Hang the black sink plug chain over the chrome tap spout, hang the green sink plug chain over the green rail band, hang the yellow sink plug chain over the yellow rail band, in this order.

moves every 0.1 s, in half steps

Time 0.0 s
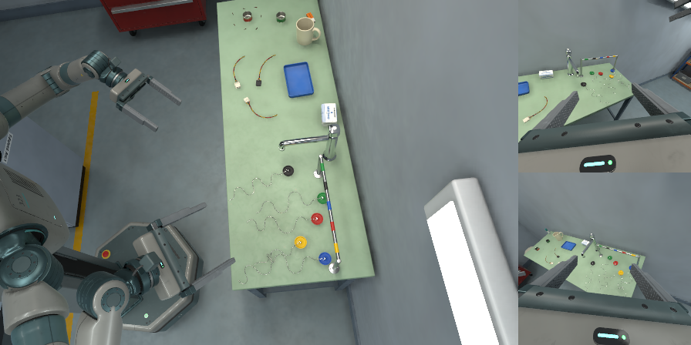C566 R456695299560560553544531416128e398682184 L403739406577543452462469413128e281752460

R496498500 L497498499
R502504506
R509514513497498499493
R521530529493496500500
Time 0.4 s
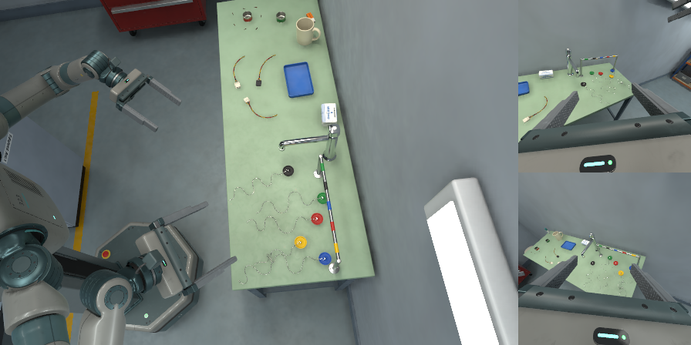C566 R457697300560560553545530416121e400683185 L403738406577543452462469413128e281752460

R533546543489496502487
R545560559487494501500
R555572570487494501494
R555580574484492501500
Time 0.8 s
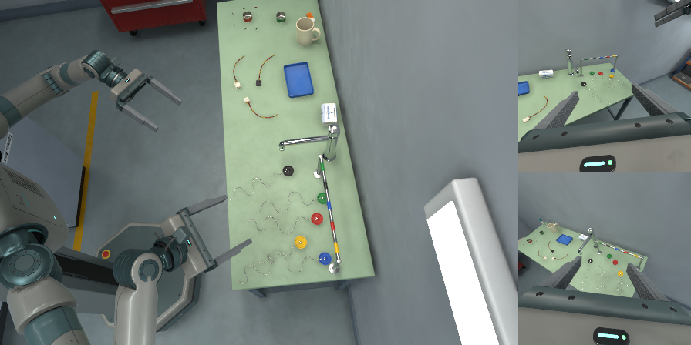C566 R466708311557565550547524415109e415688195 L403739406577543452462469413128e281752460

R552584576484492501494 L496498500
R548586578486492500500
R544588579487494501495
R541590578488494500500
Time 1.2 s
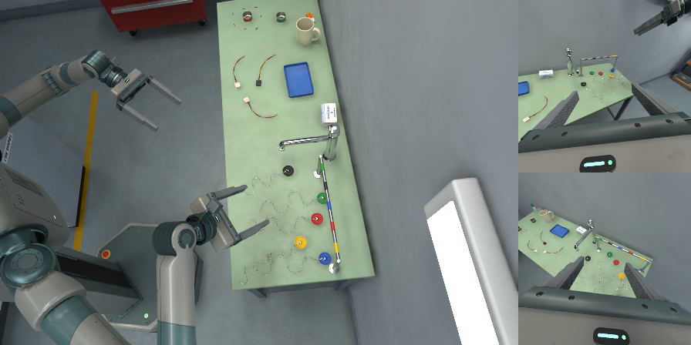C566 R475725325554570547551517416098e431699210 L403739406577543452462469413128e281752460

R537590579488494500495
R532594579488496500500e552562588
R529594579488496500496
R525596579490496499500
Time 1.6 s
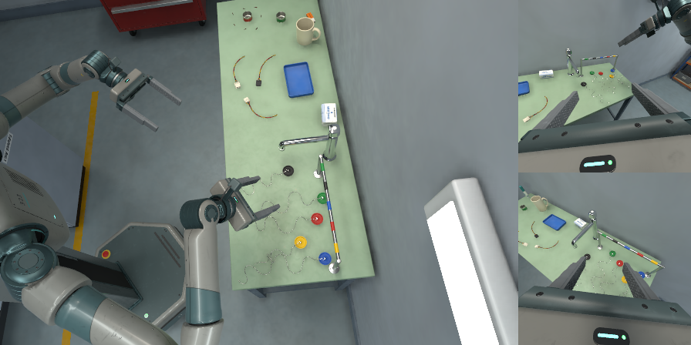C566 R482742339551574543554511417089e440711226 L403739406577543452462469413128e281752460

R521596580490496499496
R515598578493496500500
R512598578493496500496
R510598577494496499500
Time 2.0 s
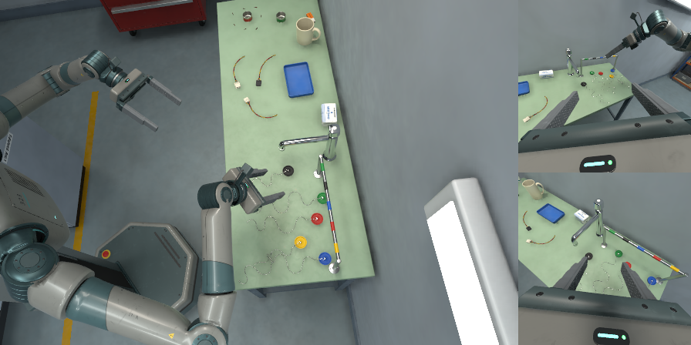C566 R485760353550577540556507418081e445722241 L403739406577543452462469413128e281752461

R510600577494496499497
R510600577494498499500e507556584
R508600578494498499496
R508598578494498499500
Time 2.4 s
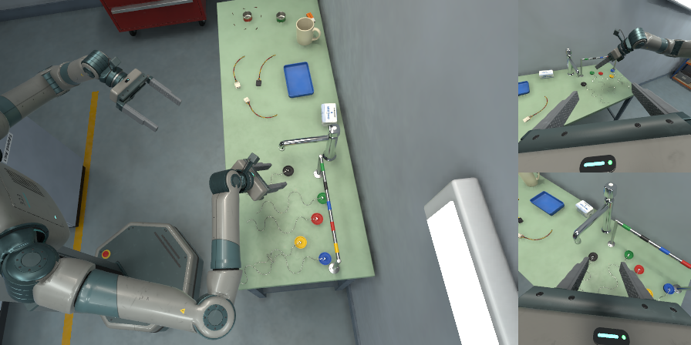C566 R487779367549578538558504418074e446733255 L403739407577543452462469413128e281752461

R510598577494496499497
R509592573496496500500
R508584564496498500500
R507566551496498500500
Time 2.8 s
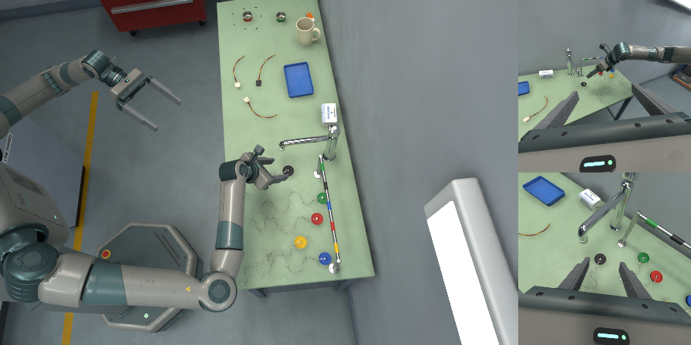C566 R489796380548580536559501420071e444742270 L403739407577543452462469413128e281752461

R502548537
R501526521
hold
R501500502
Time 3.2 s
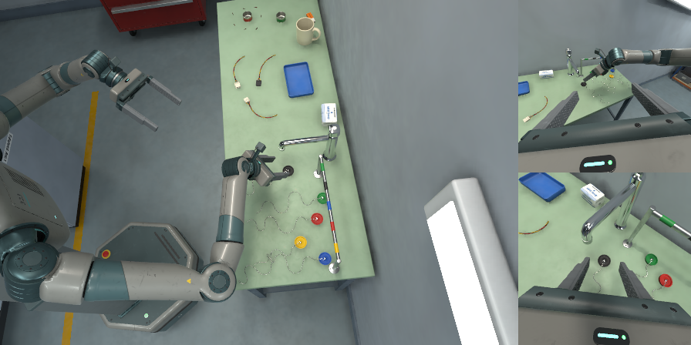C566 R489801384548580536560500420071e443745276 L403739407577543452462469413128e281752461

hold
hold
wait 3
R496494498
hold
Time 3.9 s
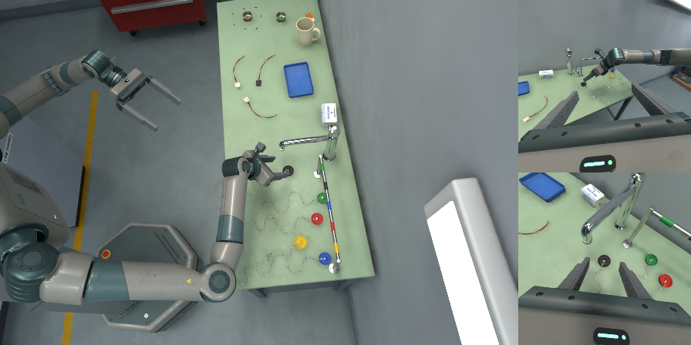C566 R489801384548580536560500420071e443745276 L403739407577543452462469413128e281752461

hold
hold
R500500500
R504512502
R510528508
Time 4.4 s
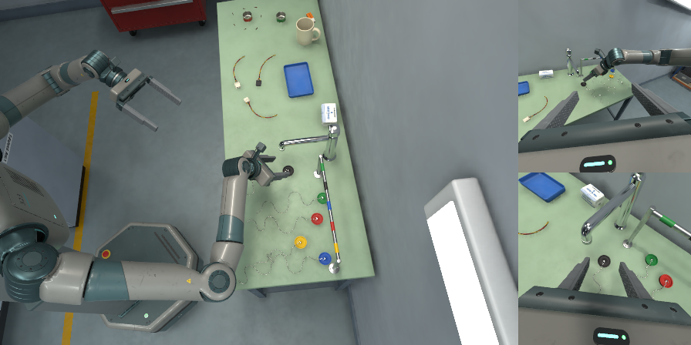C566 R490802385548580536560500420071e443745276 L403739407577543452462469413128e281752461

R519552514
R527568520e487522539
R529574522e487520542
R526566519
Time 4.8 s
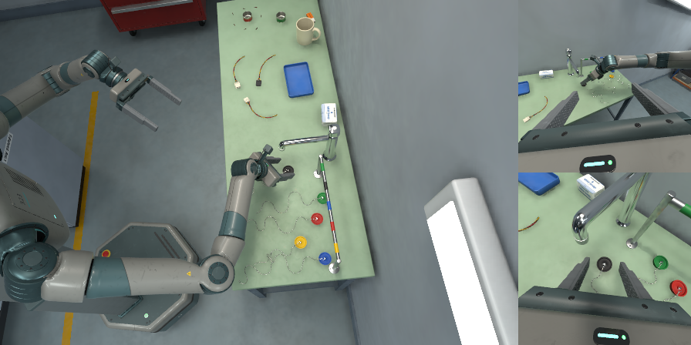C566 R495814388547581536560500420071e441748281 L403739407577543452462469413128e281752460

R520552516
R515538512
R509520506
hold
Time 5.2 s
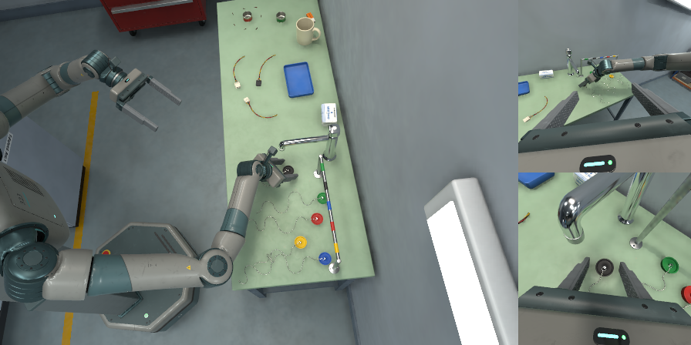C566 R497821390547581536560500420071e439751286 L403739407577543452462469413128e281752460

hold
hold
R499496498500500500461
hold
hold
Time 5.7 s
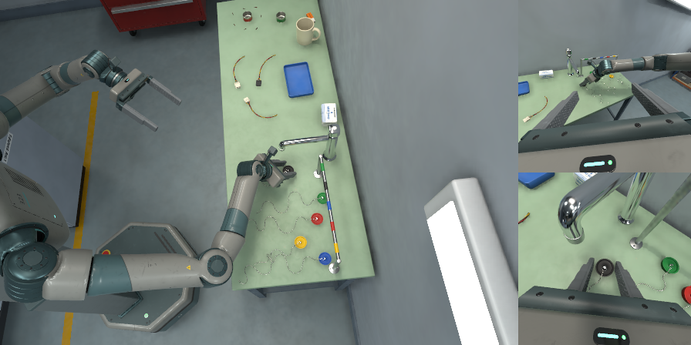C566 R498820390547580536560500420042e439751286 L403739407577543452462469413128e281752460

hold
hold
hold
R497490495
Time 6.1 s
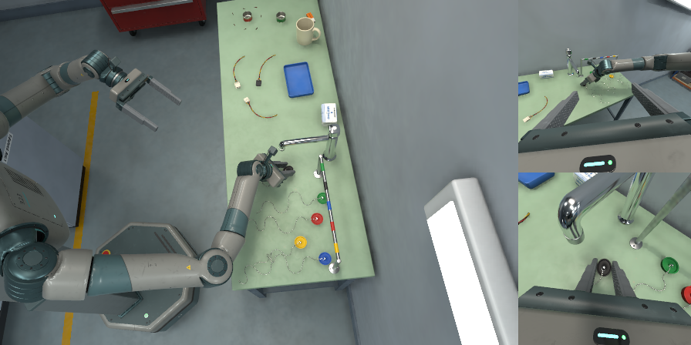C566 R497820390547580536560500420034e439751286 L403739407577543452462469413128e281752460

R493476490
R491454482
R487430473
R484408465
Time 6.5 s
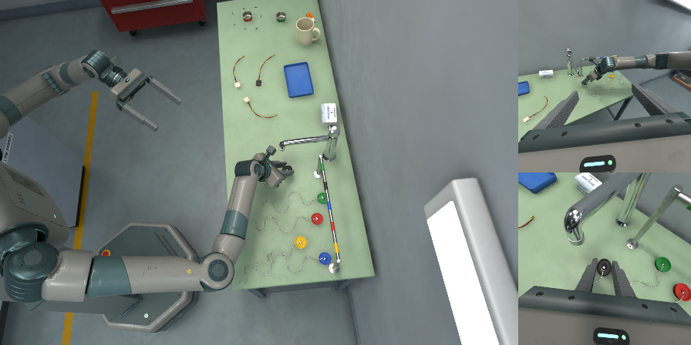C566 R496814388548580536560500420034e441748282 L403739407577543452462469413128e281752460

R482390461
R484378465
R489370476501498497500
R493368485e525440484
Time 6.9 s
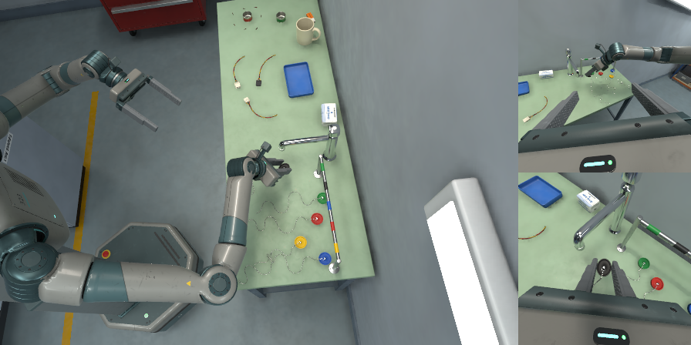C566 R494793382548580536560500420034e445741274 L403739406577543452462469413128e281752460

R494366494501498497500
R496364498502498499500
R497366499502496499500
R499366498
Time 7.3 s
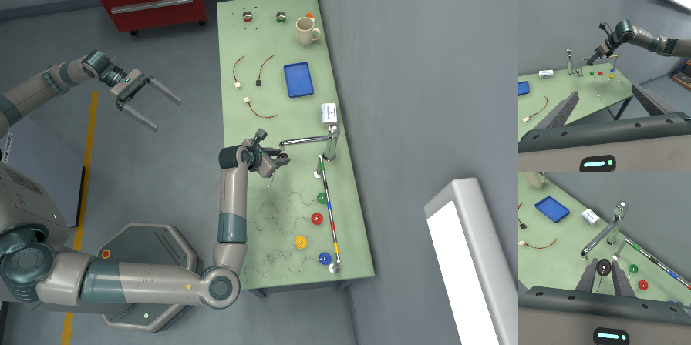C566 R493770381549579538561500421034e449730272 L403739407577543452462469413128e281752460

R498366501502498499500
R498364501502498496500
R497366499
R497364499502496496500
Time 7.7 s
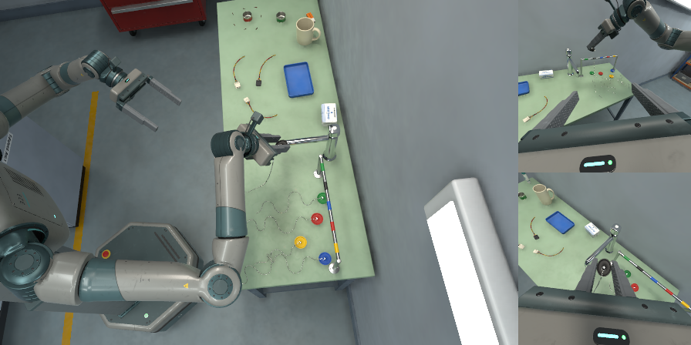C566 R494746381549577539562500422034e452720274 L403739407577543452462469413128e281752460

R497366499e514430522
R497366499
R497366499502498499500
R497364499503498498500
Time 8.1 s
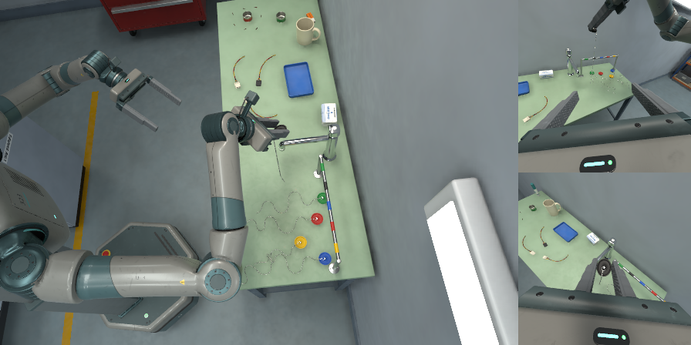C566 R493722381549577541564500423034e454707277 L403739407577543452462469413128e281752460

R499364498502498496500
R497364499502498496500
R497366499502496496500
R501370509
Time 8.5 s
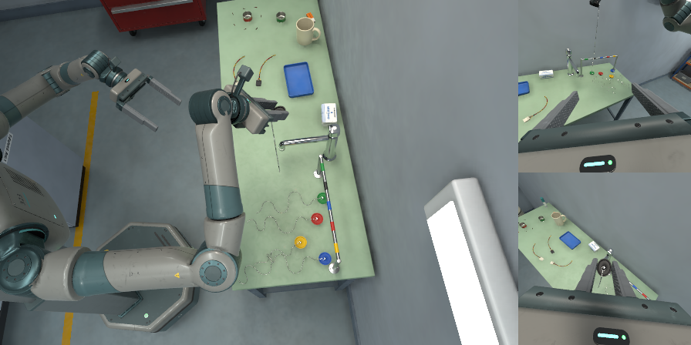C566 R494698381550575543565500424034e455695282 L403739407577543452462469413128e281752460

R512376523
R526396552501498497500
R544430579
R555466600
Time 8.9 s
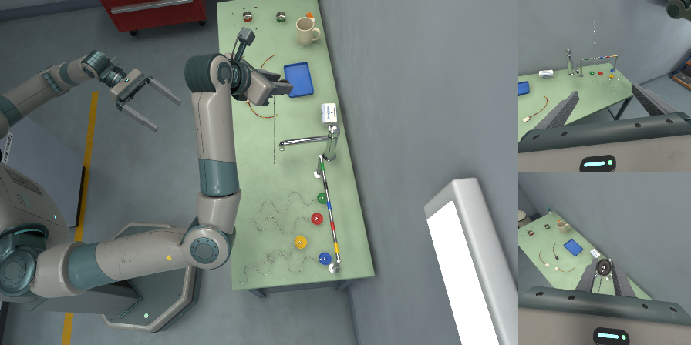C566 R498679389550575544566500425034e453682294 L403739406577543452462469413128e281752460

R562490610
R561502606
R555506596502500496500
R544504576
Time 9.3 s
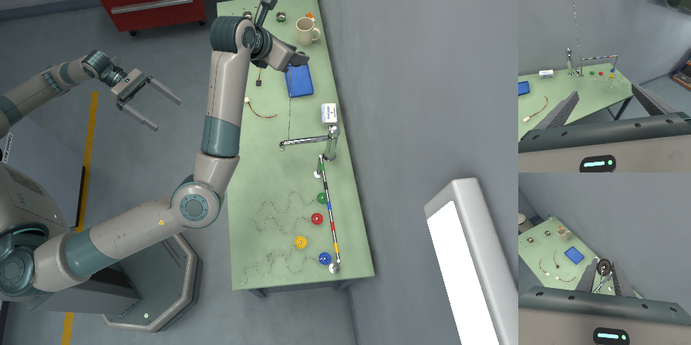C566 R509679408549575544567500425034e447675313 L403739407577543452462469413128e281752460

R533504555
R522500534
hold
R502500503502500499500
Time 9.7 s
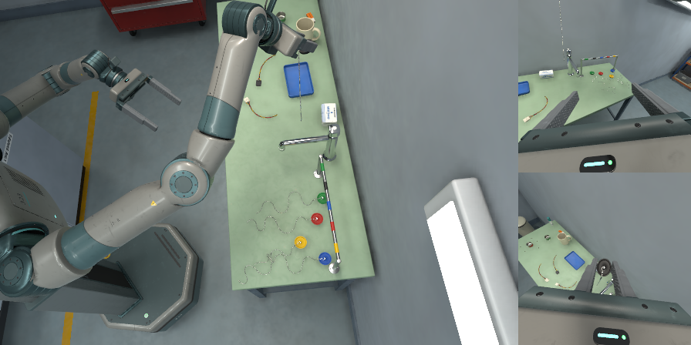C566 R513679417550574544567500425034e443672322 L403739407577543452462469413128e281752461

hold
hold
hold
hold
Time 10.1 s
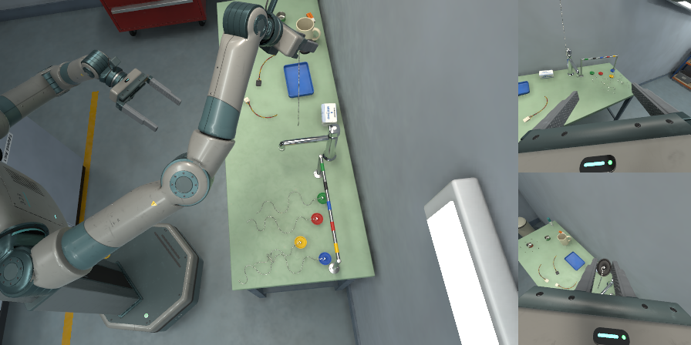C566 R514679417550574545567500426034e443672322 L403739407577543452462469413128e281752461

hold
hold
R497500495
hold
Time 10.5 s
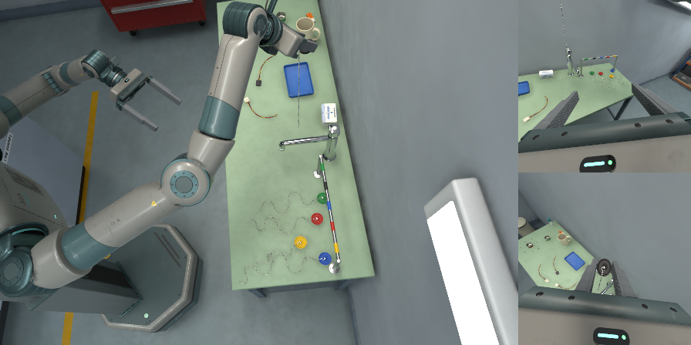C566 R514680417550574545567500426034e443672322 L403739407577543452462469413128e281752461

hold
hold
hold
hold
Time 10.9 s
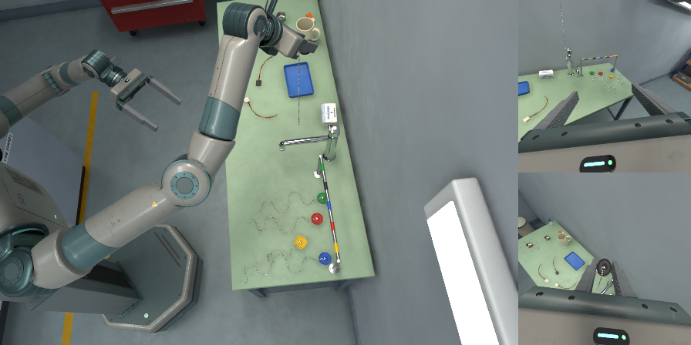C566 R514680417550574545567500426034e443672322 L403739407577543452462469413128e281752461

hold
hold
hold
hold
R501512497
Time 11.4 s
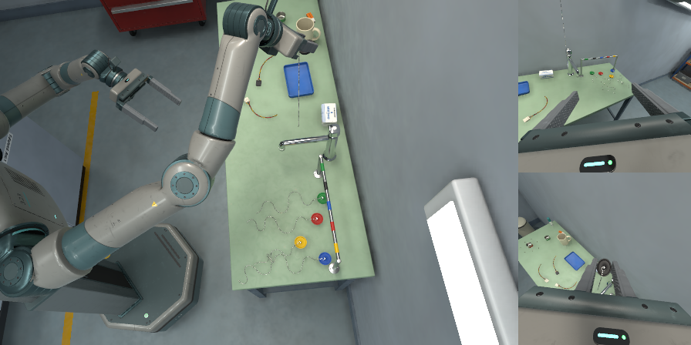C566 R514680416550574545567500426034e443672322 L403739407577543452462469413128e281752461

R502532496
R507564496498500501500
R509588496
R512612497
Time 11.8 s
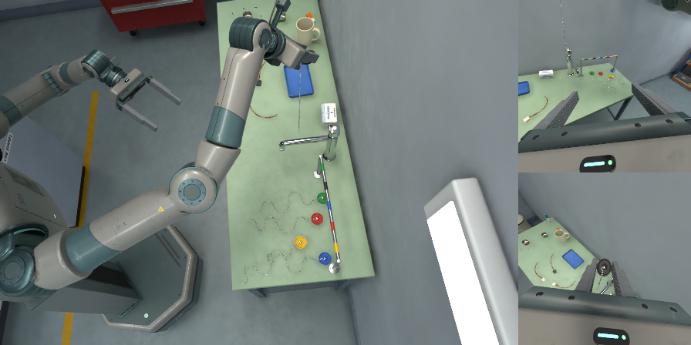C566 R515692416550575544567500426034e445679320 L403739407577543452462469413128e281752461

R514624496499500503500
R514630496
R512632497499498503500
R514632496
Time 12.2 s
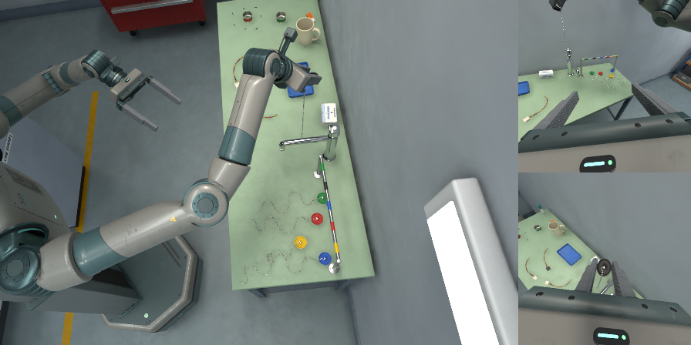C566 R518716416549576544567500426034e448693316 L403739407577543452462469413128e281752461

R514632496498500501500
R512632492497500502500
R510632486
R502626470
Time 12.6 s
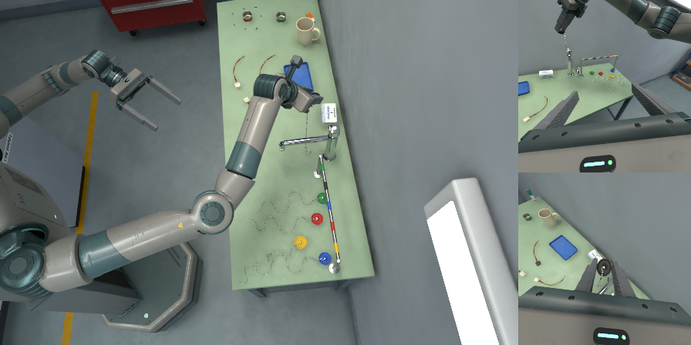C566 R521740415548577543567500426034e449705313 L403739407577543452462469413128e281752461

R492618451499500503500
R478602426e508580424
R468588406e509574404
R460574395e507562386
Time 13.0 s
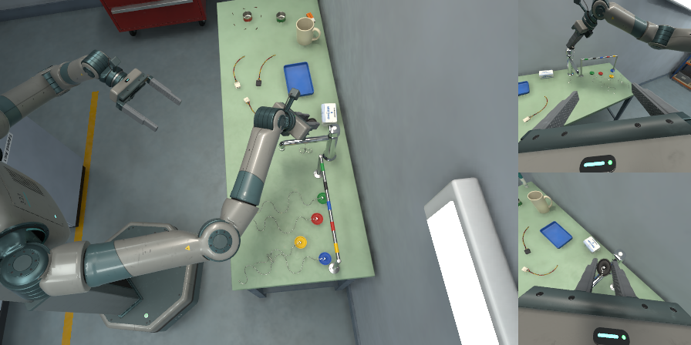C566 R517758402547577542567500426034e450719299 L403739407577543452462469413128e281752461

R457564390498500501500
R456564388
R459572393
R475588406
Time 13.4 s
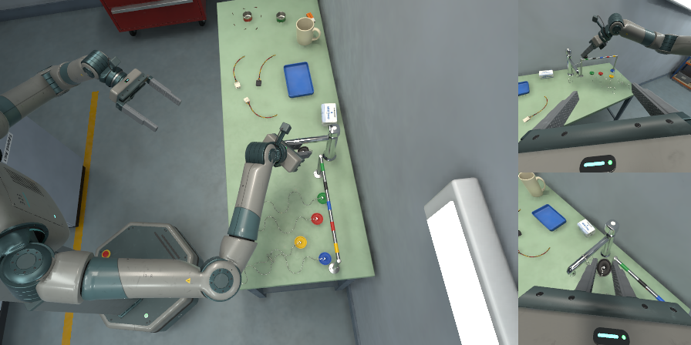C566 R510771383547578542567500425034e450728277 L403739406577543452462469413128e281752460

R490602423498498504500
R508616447
R522622467498500504500
R530626480
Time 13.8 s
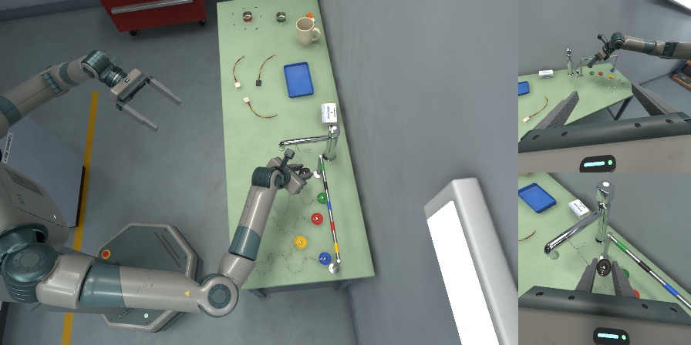C566 R513792374545579541567500426034e447735268 L403739406577543452462469413128e281752460

R532622491
R520608509
R501588531500500500500
R479560549
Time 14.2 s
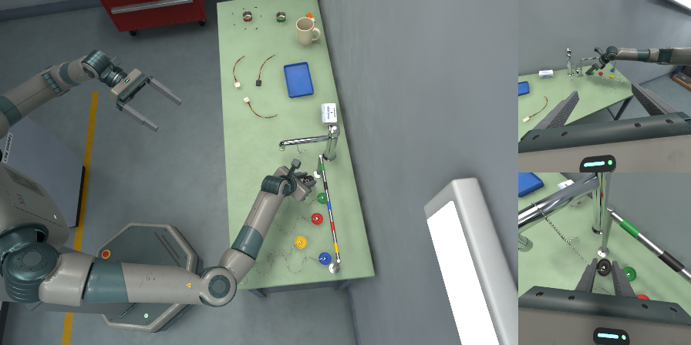C566 R516811376545580541567501426034e444744274 L403739406577543452462469413128e281752460

R468538561
R460528564
R461528561
R472528549
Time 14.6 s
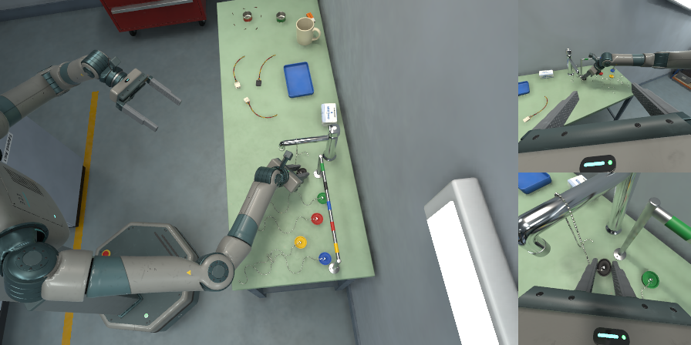C566 R510817387545580541567501426034e441748283 L403739407577543452462469413128e281752460

R482526535
R492516517
hold
hold
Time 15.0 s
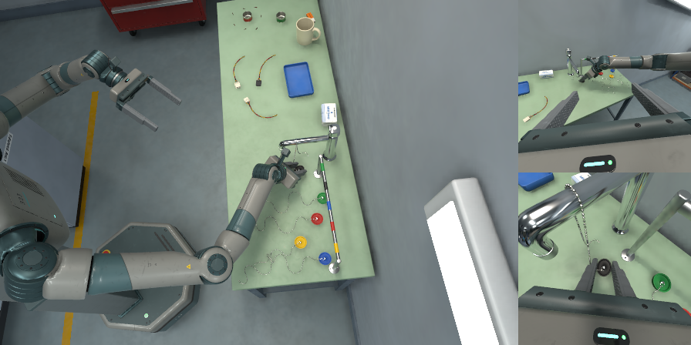C566 R508820390545580541567500426034e439750288 L403739407577543452462469413128e281752460

hold
hold
R498498501
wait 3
R498498501500500500522
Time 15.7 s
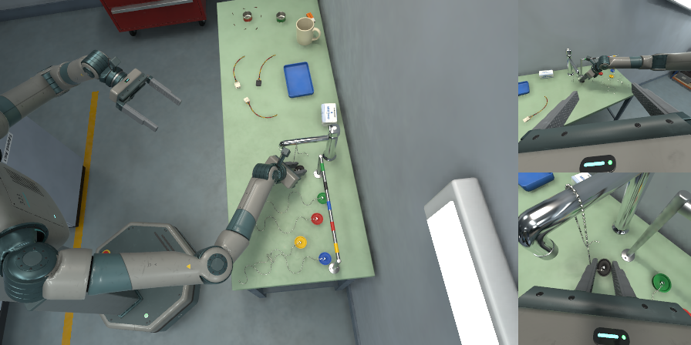C566 R508820390545580541567500426034e439750288 L403739407577543452462469413128e281752460

hold
hold
hold
R498494497
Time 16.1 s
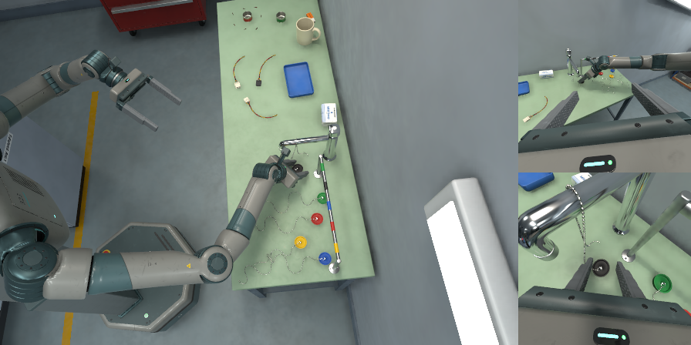C566 R508821391545580541567500426056e439750289 L403739407577543452462469413128e281752460

R492486491
R485472484
R477452472500502500500e513484461
R476438459500508500504e515478450
